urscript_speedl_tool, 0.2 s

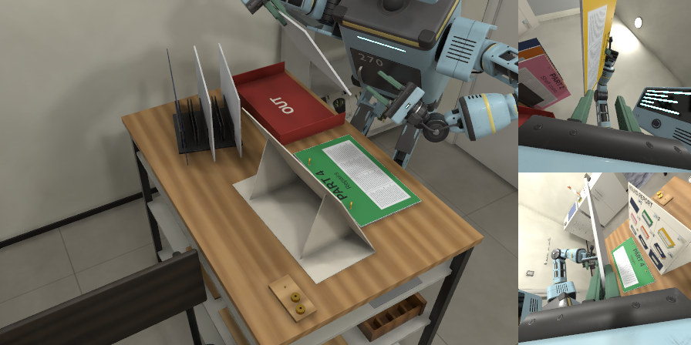R 68 566 1237, 64 54 -55, -76 56 -32, 5. L 324 731 1199, -80 -47 38, 59 -73 34, 40. Base. Camera 1020, 0 66 75, 100 0 0

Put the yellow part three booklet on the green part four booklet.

speedl(in_tool([-0.002, -0.100, 0.198, 0.52, -0.16, 0.35]), a=5) # right
rq_move(255) # right
speedl(in_tool([0.000, 0.000, 0.000, 0.00, 0.00, 0.00]), a=5) # left
rq_move(162) # left
set_base([0.000, 0.000, 0.00])
